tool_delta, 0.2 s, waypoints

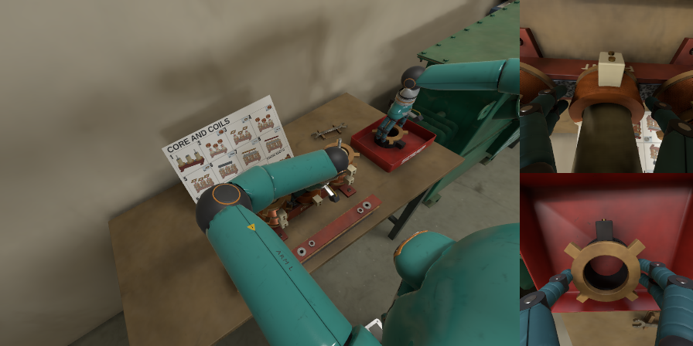R 413 699 712, -3 100 6, -85 1 -53, 89, tips 0 -55 146, 12 50 147, -12 52 147. L 55 658 444, -21 92 32, -85 -1 -52, 111, tips 0 65 145, 12 -63 147, -12 -64 147. Base. Camera 755, -12 77 63, 99 16 0

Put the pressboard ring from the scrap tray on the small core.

R500500496500500500485t500518500i500486500m500485500 L493500481500500500499t500500500i500500500m500499500 B500500500
